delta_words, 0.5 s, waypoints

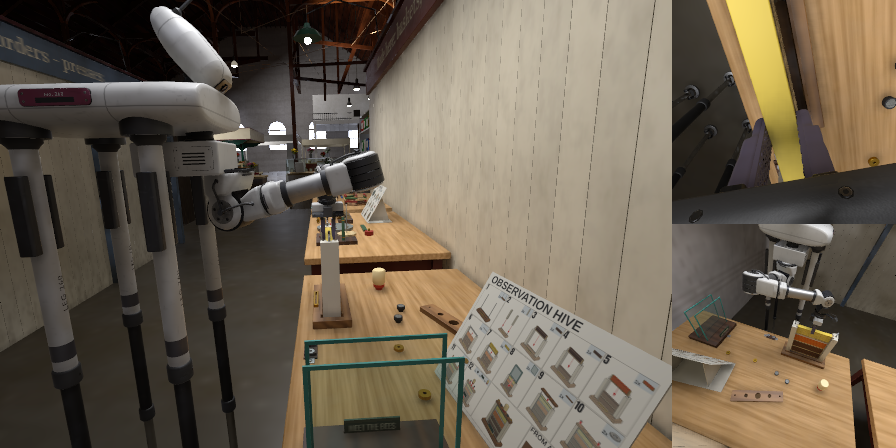R -35 278 1219, 0 100 2, 100 0 5, 23. Base. Camera 560, -1 19 98, 100 3 0

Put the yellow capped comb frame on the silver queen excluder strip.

R right 1 down 3 tipaway 0 open 21 B500500500
